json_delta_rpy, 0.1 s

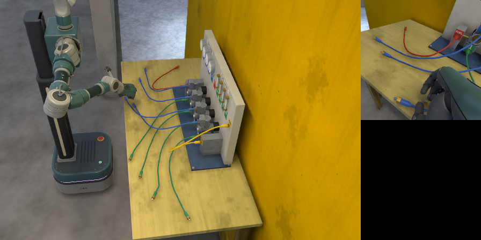R 336 -168 56, -10 39 -91, 96 27 0, 7, tips 17 31 106, 18 63 108, 7 43 74, -10 41 66, -21 39 59. Base. Camera 345 -1707 1295, 14 72 -68, 99 -15 5

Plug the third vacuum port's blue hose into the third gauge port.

{"arm": {"position": {"x": -1.1, "y": 6.5, "z": -9.4}, "rotation": {"roll": 0.0, "pitch": 0.0, "yaw": 0.3}}}
